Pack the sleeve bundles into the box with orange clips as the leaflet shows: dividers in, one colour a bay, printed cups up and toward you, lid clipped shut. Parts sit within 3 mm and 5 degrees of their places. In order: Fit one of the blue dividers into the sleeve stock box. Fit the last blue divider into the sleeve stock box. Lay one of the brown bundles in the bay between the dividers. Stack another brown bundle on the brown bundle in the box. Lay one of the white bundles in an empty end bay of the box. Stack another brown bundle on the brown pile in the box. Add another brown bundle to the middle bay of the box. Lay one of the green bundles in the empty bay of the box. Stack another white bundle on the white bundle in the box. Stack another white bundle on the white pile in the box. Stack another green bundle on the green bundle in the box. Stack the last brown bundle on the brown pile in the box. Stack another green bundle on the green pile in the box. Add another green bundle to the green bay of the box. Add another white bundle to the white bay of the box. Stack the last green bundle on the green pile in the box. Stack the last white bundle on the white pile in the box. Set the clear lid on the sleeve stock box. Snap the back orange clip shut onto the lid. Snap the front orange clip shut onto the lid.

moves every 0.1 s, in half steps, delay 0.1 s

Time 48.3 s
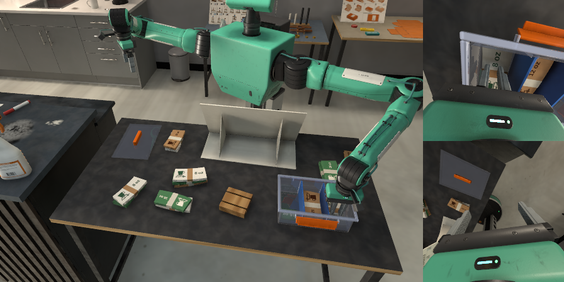C539 R397644564500600500455500589110e396628648 L602718407501600499401501516018e665633469

L499450502
L499414502
L501396503
L501426503
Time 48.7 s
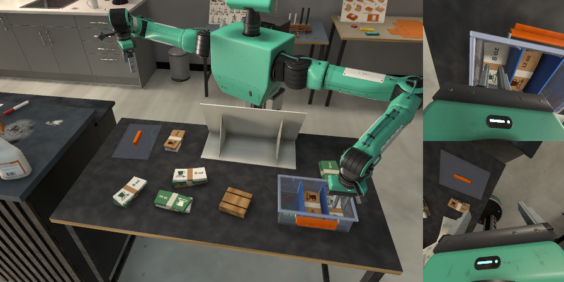C539 R397644564500600500455500589110e396628648 L601705407501600500401501517018e666632471

L501472503
hold
hold
L488452530502486501540
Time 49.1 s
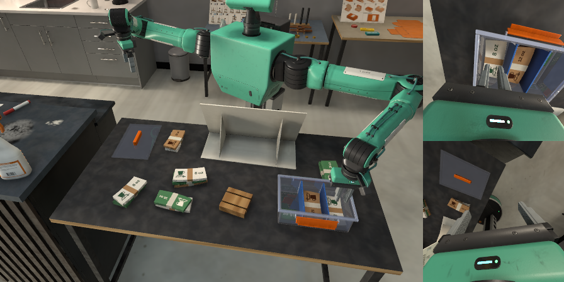C539 R397644564500600500455500589110e396628648 L602698407501600500401501516018e667632473

L476404560503470499540e510508516
L472386573503464499540
L467388575503462499540
L462394577504460500528
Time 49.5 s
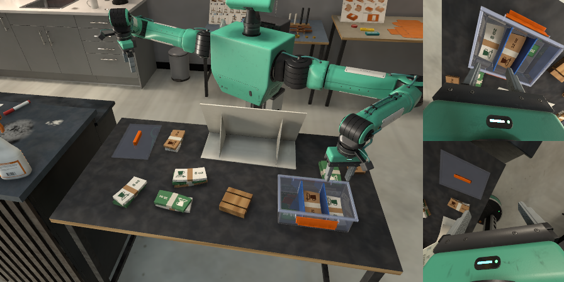C539 R397644564500600500455500589110e396628649 L597683417500600501400500499059e669633476

L455400581504458500500
L447408585504458500500
L440416591504456500500
L432428594504454500500
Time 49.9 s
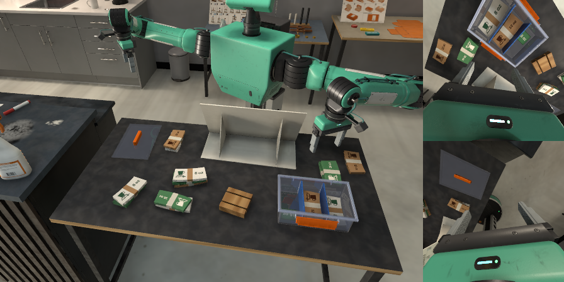C539 R397644564500600500455500589110e396628648 L586659436499600503406500465087e667633473

L424438595504454502500
L415450595505454503500
L411460595505454503500
L407472595504454502500e396484402
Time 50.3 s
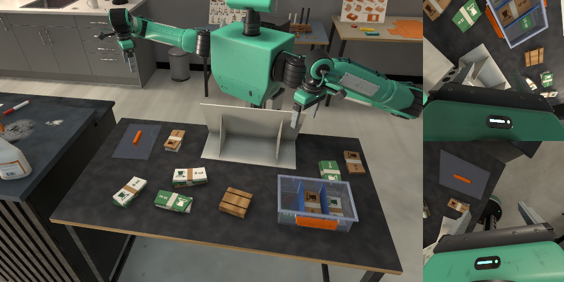C539 R397644564500600500455500589110e396628648 L568647456496600505423500436087e656633458

L402484595504454502500e377472405
L400494595503456504500e366462415
L398500594503458504500e352456424
L399504592503458504500e338448439
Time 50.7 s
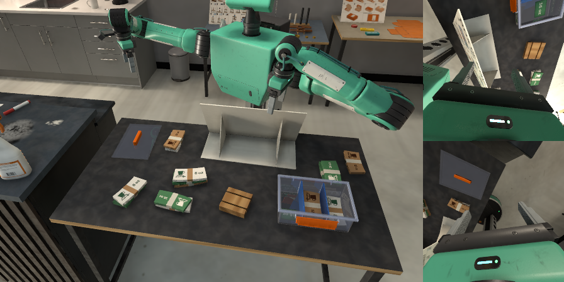C539 R397644564500600500455500589110e396627648 L550644473493600504445500416087e631627438

L397506591503458504500e332444454
L397506591500458504500e328436472
L397506591500458504500
L397506591502458505500
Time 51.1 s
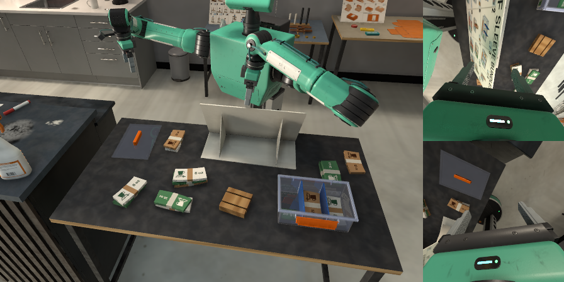C539 R397644564500600500455500589110e396628649 L524645494490599502477499403087e596615427

L397510588502458505500
L397518582500454504500
L397528578499452506500
L397540573499450506500e366462563
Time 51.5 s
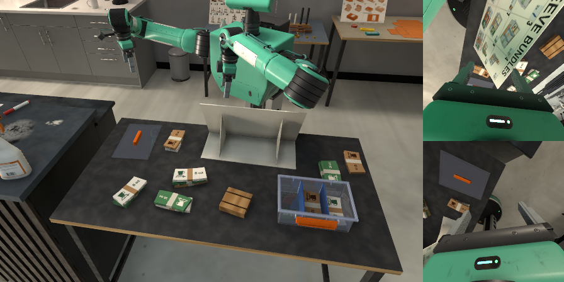C539 R396644565500600500455500589110e396628649 L505648510488599499505500400087e560602432

L398550567499446506500
L398562556498444508500
L402574549498442508500
L407586538497440505500
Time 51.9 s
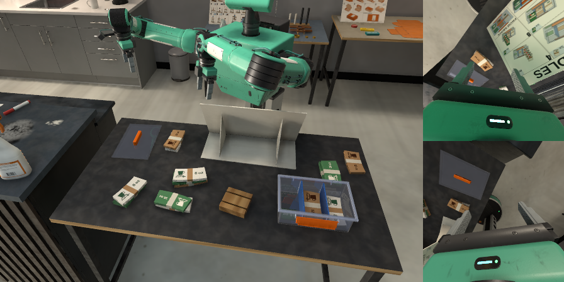C539 R396644565500600500455500589110e396628649 L482658524486599493543499410087e533595446

L413594530497440505500
L420604520495442506500
L429610511495442506500
L437608503496446505500e437552550
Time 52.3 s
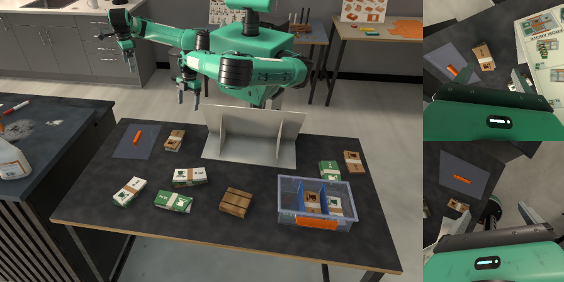C539 R396644565500600500455500589110e396628648 L461681531489598484581499441087e512601460

L444602498496450505500e446554543
L460580496497462505500e460550534
L475554497498476504500e478534518
L488526497499488502500
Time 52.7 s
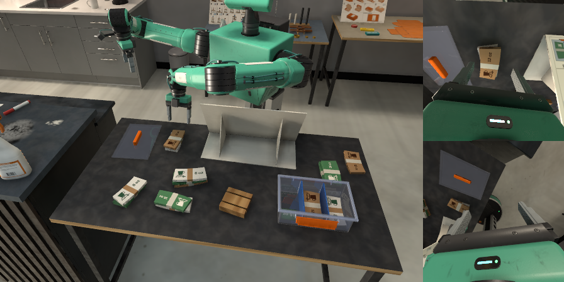C539 R396645565500600500455500589110e396627648 L450701531494598479595499470087e501612469

hold
L502500501
hold
hold
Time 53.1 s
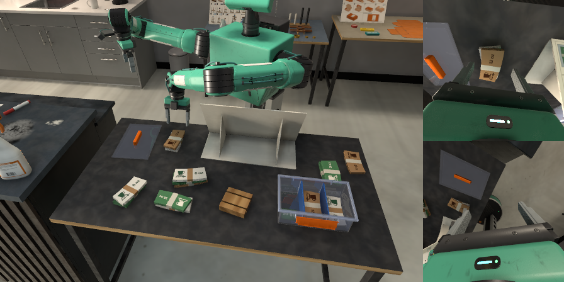C539 R397644565500600500455500589110e396628648 L449703531494597478596500473087e500614470

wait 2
L504496500
hold
L503498499
hold
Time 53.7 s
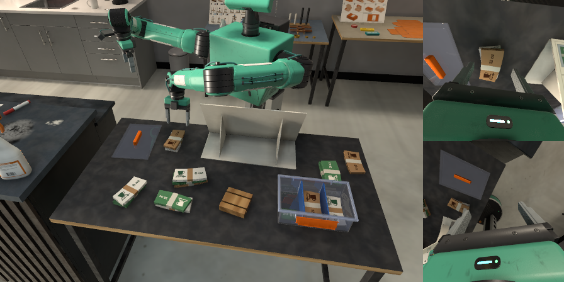C539 R397644565500600500455500589110e396628648 L449703530494597478596500473087e500614470

hold
L502516505
L500536509
L499552511
L499558513
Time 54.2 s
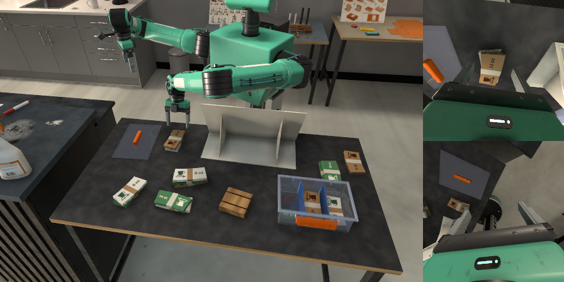C539 R397644565500600500455500589110e396628648 L449707531494597478596500473087e498617471

L500548509
L503532504
L504516500
hold
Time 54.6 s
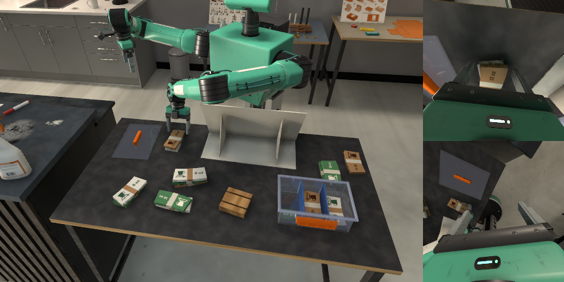C539 R396644565500600500455500589110e396628648 L448718533495597478596499473087e496624473

hold
hold
L502498501500500500469
hold
hold
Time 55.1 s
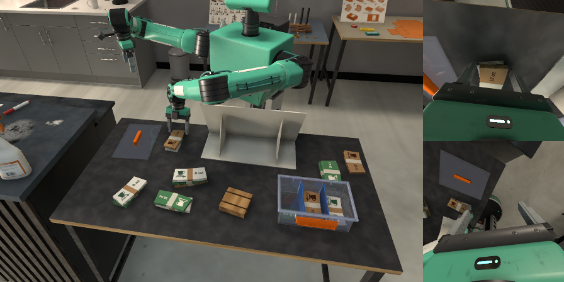C539 R397644565500600500455500589110e396628648 L448718533494597478596499473077e496624473

hold
L503486495499502502500e504486495
L500468487e510476489
L495444469502506501504e521468474
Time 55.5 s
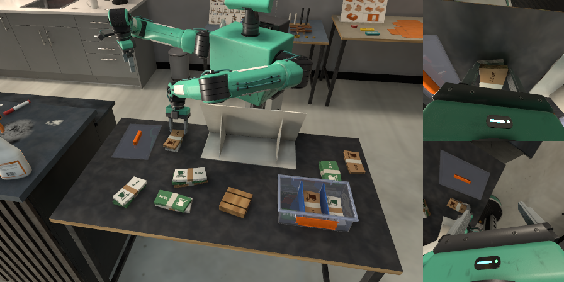C539 R396644565500600500455500589110e396628648 L448716532494597478596500472063e496623473

L492420447503510499500e539454454
L491404430503514499500e550450446
L495396422502516496500e557448445
L503398419502518496500e563450446
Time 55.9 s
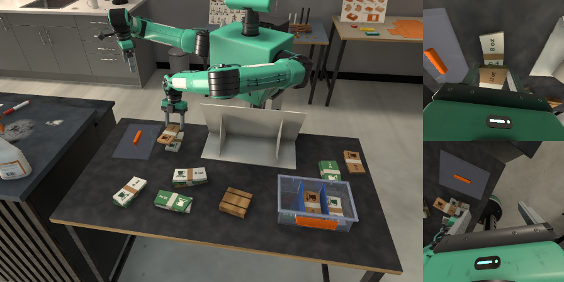C539 R396645565500600500455500589110e396627648 L446701522492598480594500466063e504613464

L508398418503518499500e570454445
L519402416503518499500
L535410412502520496500
L556422414502524496500
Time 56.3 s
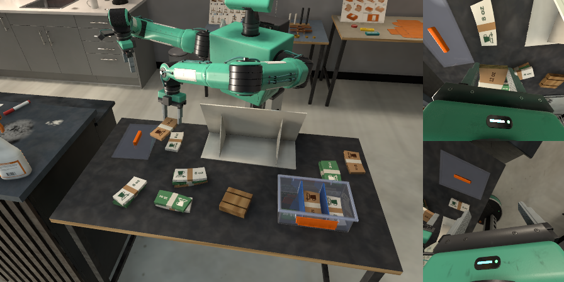C539 R396644565500600500455500589110e396628648 L449677502491598483587500451063e520603452

L576436419504526497500e606482439
L592454422504530497500e617492440
L602472424504536495500e623510441
L606486424503546493500e627522447
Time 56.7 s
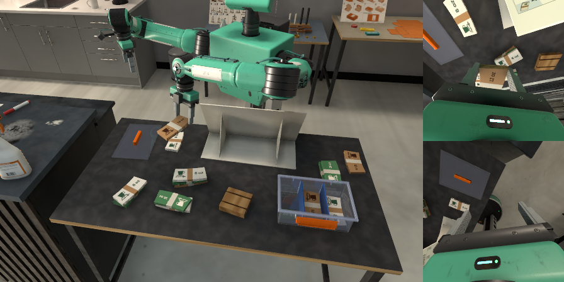C539 R397644564500600500455500589110e396628649 L462666486490599487577500436063e543599439

L610494426504554491500e630530455
L612502427505558489500e632538465
L612508427503562488500e629542475
L612514427503566488500e628542485
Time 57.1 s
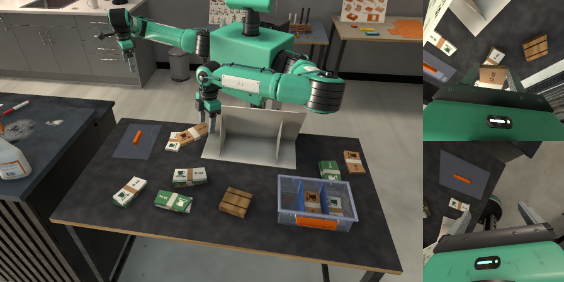C539 R397645564500600500455500589110e396628649 L489664467492599494543498410063e573605429

L612516427501570487500
L612520427499572488500
L610522426497574488500
L610524426496574489500e609538522
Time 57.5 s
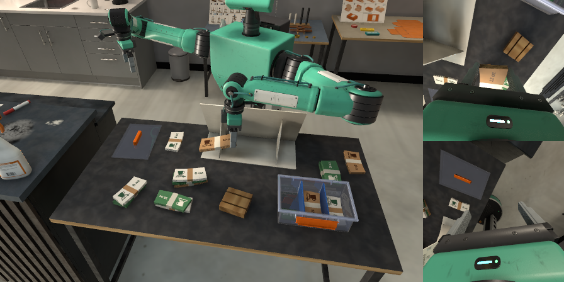C539 R397644564500600500455500589110e396628649 L512668451498600497491497400063e601614428

L610524426494576489500e610536530
L608524425492576489500e605540536
L607524422491576491500e605540545
L607524422490576493500e601538554
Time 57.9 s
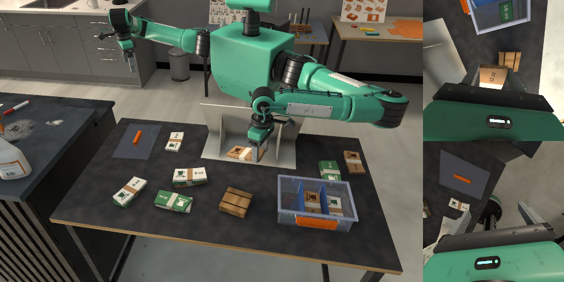C539 R397644564500600500455500589110e396628649 L536673435502600492439495421063e625623435

L606524424489576495500e599538562
L605524423486576496500
L605524423486576496500
L599522425487574499500
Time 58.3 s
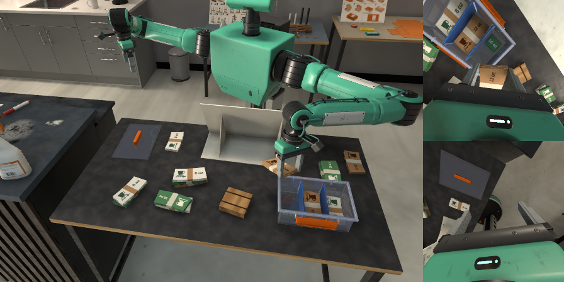C539 R397644564500600500455500589110e396627649 L559679419499599483406494466063e647632449

L596522428488570501500
L579518440490558502500
L556512460493542501500e530518540
L531504477495526502500e516516523
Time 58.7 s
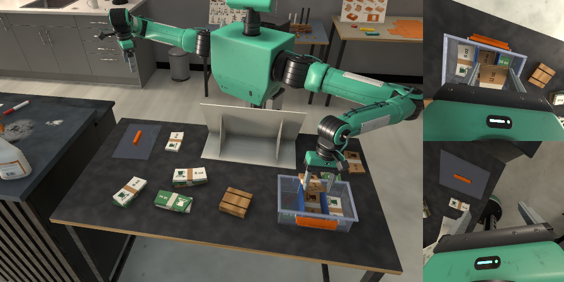C539 R397644564500600500455500589110e396627649 L578683405490597479401493512063e662638464

L511500492
L502498501498502499500
hold
hold
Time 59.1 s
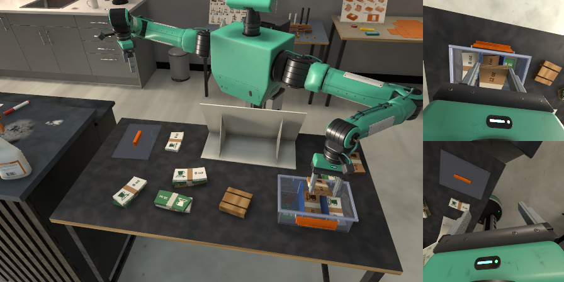C539 R397644564500600500455500589110e396628648 L581684403488597477402493520063e664640468

hold
hold
L498498504
hold
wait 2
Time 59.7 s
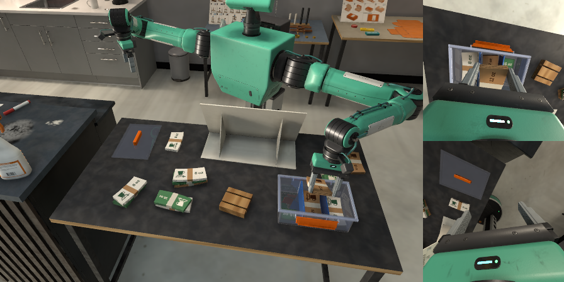C539 R397644564500600500455500589110e396628649 L581684403489597477402493520063e664640467

L501524503
L500550504
L500566504
L501564503
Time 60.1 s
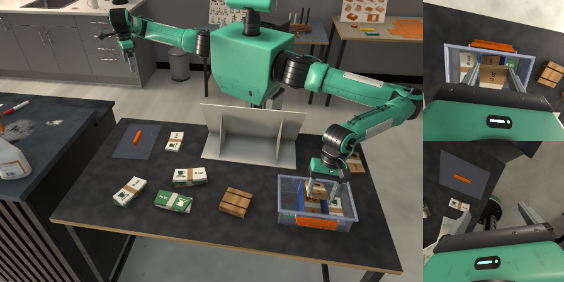C539 R397644564500600500455500589110e396628649 L580691403489597477402493520063e664640468

L501550503
L501528503
L501512503
hold
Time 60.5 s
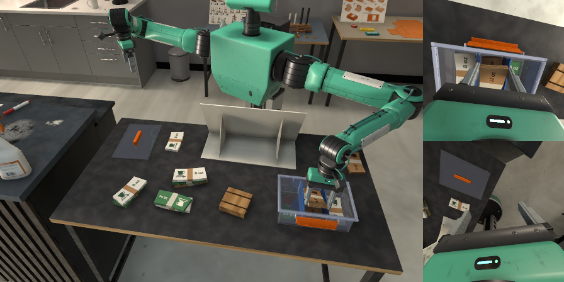C539 R397644564500600500455500589110e396628649 L580700403489597477402493520063e664639467

hold
hold
L502498501500500500523
hold
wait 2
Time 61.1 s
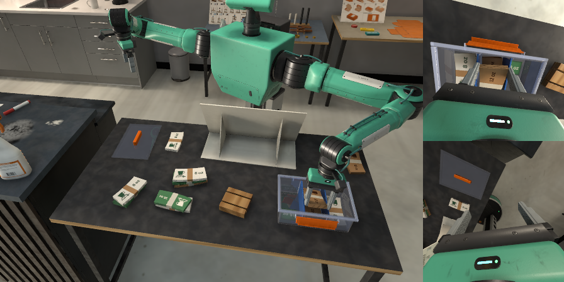C539 R397644564500600500455500589110e396628649 L580701403489597478402493520063e664639467

hold
hold
hold
hold
L503476504
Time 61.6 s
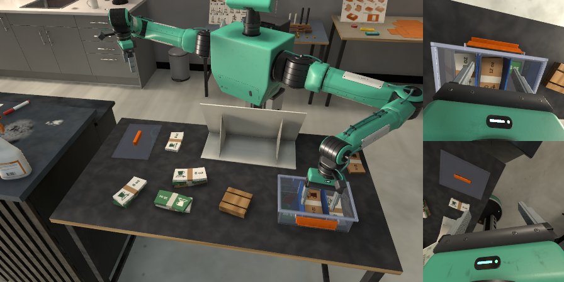C539 R397644564500600500455500589110e396628649 L580700403489597478402493520086e664639467

L508454511
L535446534507500499500e519514531
L567454560513498495500e534524558
L590480582519498493500e542530580
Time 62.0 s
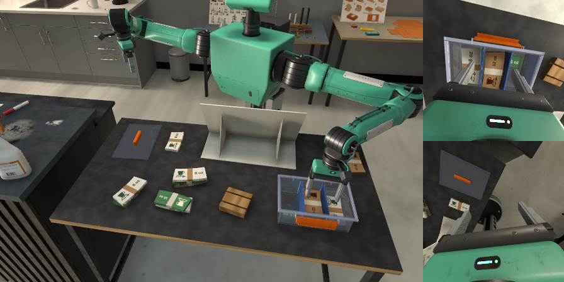C539 R397644564500600500455500589110e396628648 L584693406489597480402493520086e666640471

L599506591521498492500e543522591
L602522592521498492500e541520601
L600526593521498492500e537514606
L600528593521498492500e529508607
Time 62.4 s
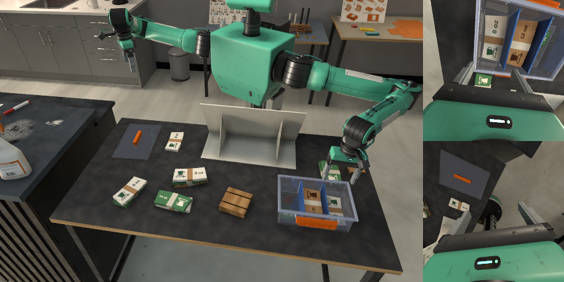C539 R397644564500600500455500589110e396628648 L606693427495600495402496517086e675646491

L602528594521498492500e522504608
L602528594523498493500e519500610
L599530591523496493500e514472602
L592534585520498494500e508450590
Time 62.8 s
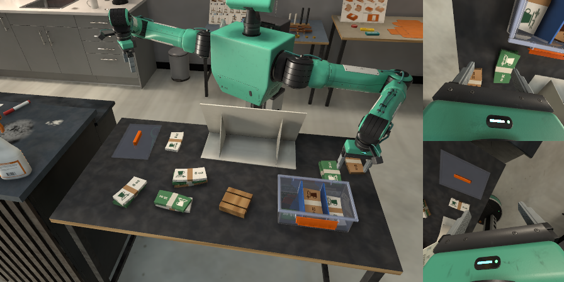C539 R397644564500600500455500589110e396628648 L628700447499599511401498515086e680647515

L581538576516498494500e502460576
L557540553511498494500e499484548
L533536529506500496500
L513522510
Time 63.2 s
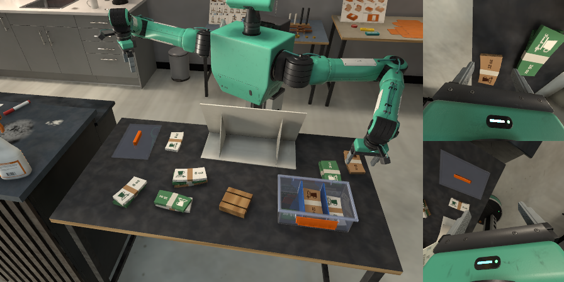C539 R397644565500600500455500589110e396627648 L642708461503598521401500513086e681640531

hold
L502498501500500500500
hold
L501504503
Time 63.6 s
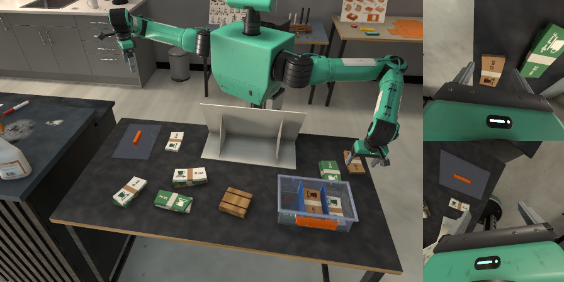C539 R397644564500600500455500589110e396627648 L643710461503597522401500514086e681640532

L502526501
L504546502500502500500e501510494
L502550501
L501542503500502500500e501496485
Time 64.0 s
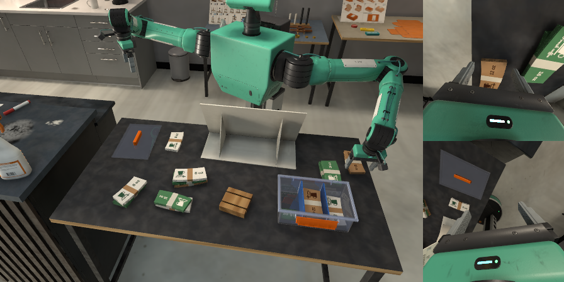C539 R397644564500600500455500589110e396627648 L644717462503597522401500515086e681641531

L501522503e501484487
Le501494498
hold
hold
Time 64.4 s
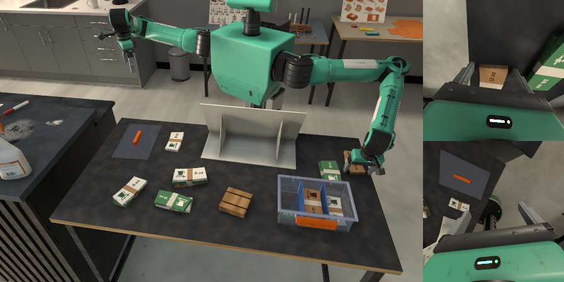C539 R397644564500600500455500589110e396627648 L644721462504597522401500515086e681640529

L502500501500500500470
hold
hold
hold
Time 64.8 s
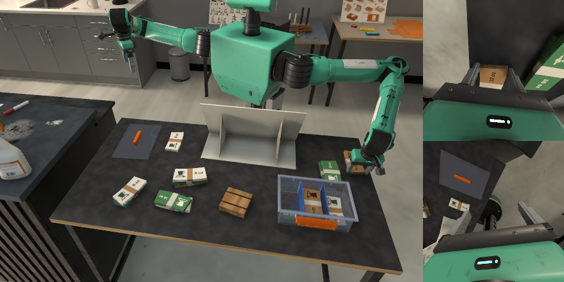C539 R397644564500600500455500589110e396627648 L644721462504597522401500515063e681640529

L499494502
L498474499
L494450495499500502504
L471428473495500502500e501496485
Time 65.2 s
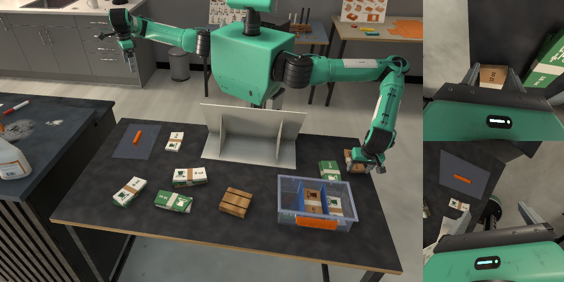C539 R397644564500600500455500589110e396627648 L643719461504597522401500515063e681639529

L446416450492500503500e500504453
L423426428490502502500e499506418
L409442415488502503500e494506395
L401454409487502505500e484508380
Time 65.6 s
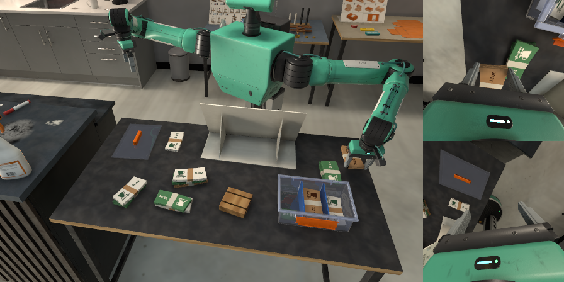C539 R397644565500600500455500589110e396628648 L630701449502599516401499516063e681639520

L401458409487500505500e478508382
L401458409487500505500e470500380
L402458412484502506500e461494385
L400460411484502506500e455494388
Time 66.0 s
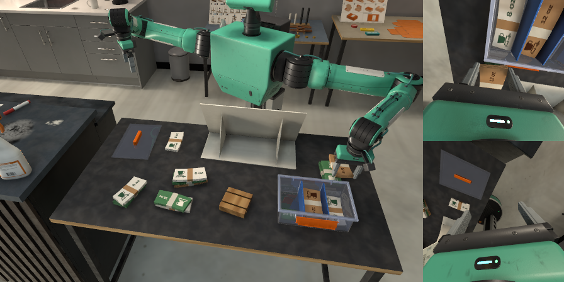C539 R397644564500600500455500589110e396627648 L609692429499600506401498517063e677640494

L401460409485500504500e446492389
L405468411487500505500
L412478419487502505500
L436498443489502504500
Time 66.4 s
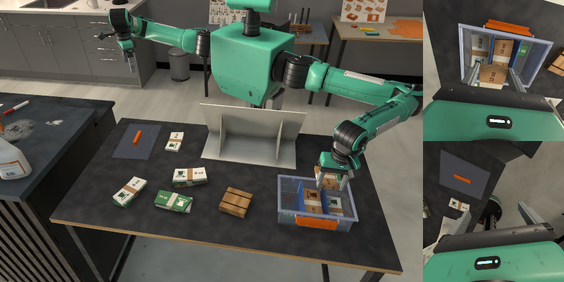C539 R397644564500600500455500589110e396628648 L590686411496600497402496518063e666638470

L462514469492500503500
L486514487
hold
L503500504
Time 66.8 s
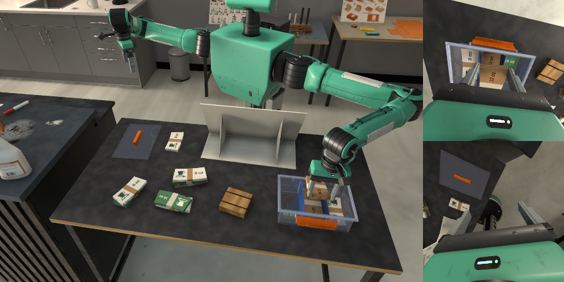C539 R397644564500600500455500589110e396628649 L580687402494599492402495518063e659636461

hold
hold
hold
L502520501
L502542501500502500500
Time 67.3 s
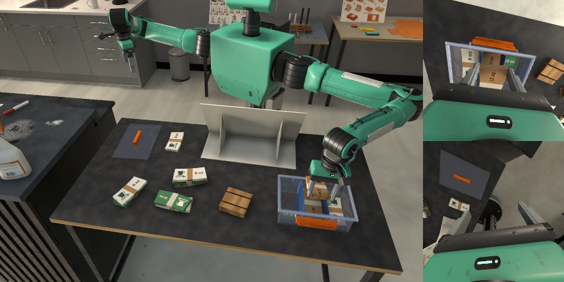C539 R397644564500600500455500589110e396628649 L580687402494599492402495518063e659636461

L502554501
L501552503
L501538503
L501522503
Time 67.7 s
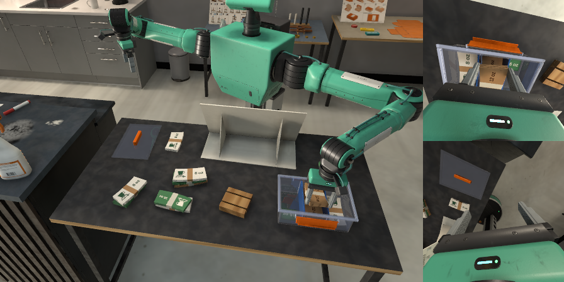C539 R397644564500600500455500589110e396628648 L580698402494599492402495519063e659636461

L501510503
hold
hold
hold
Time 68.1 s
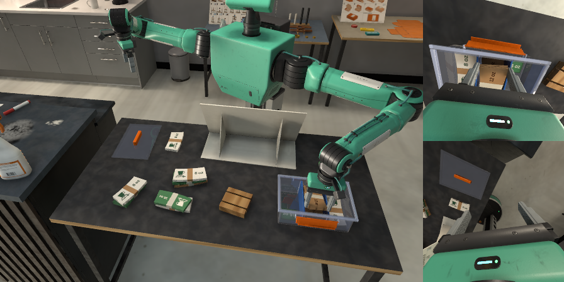C539 R397644564500600500455500589110e396628648 L580701402494599492402495519063e659636461

L502498501500500500523
hold
hold
hold
hold
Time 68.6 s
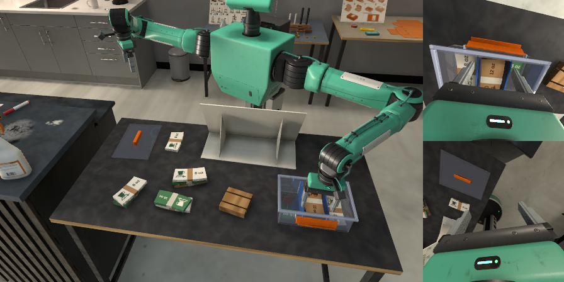C539 R397644564500600500455500589110e396628648 L580701402494599492402495519086e659636461

hold
L501482503
L501464503
L499460502
L501466503
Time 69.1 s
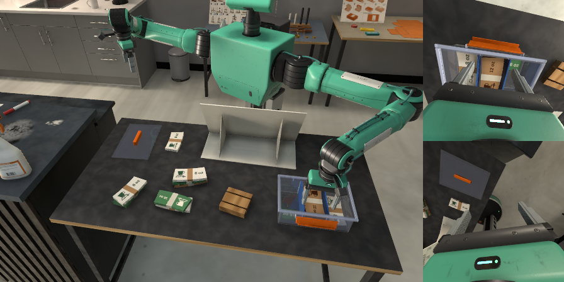C539 R397644564500600500455500589110e396628648 L580697402494599492402495519086e659636461

L500478500
hold
hold
hold
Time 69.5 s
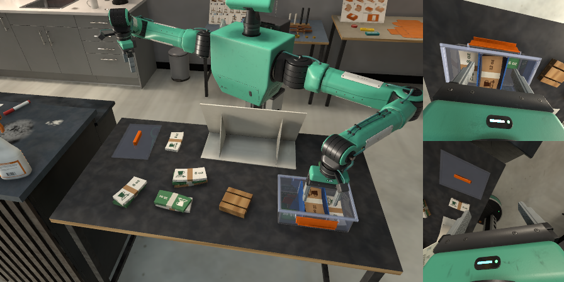C539 R397644564500600500455500589110e396628648 L580693402494599492402495519086e659636461

R501496503 L501494503
R501486503e500484500 L501484503e499488497
R501470503e500470500 L501470503e499474497
R501456503e497462496 L501458503e499466497
R501452503e496462494 L503454504e499464497
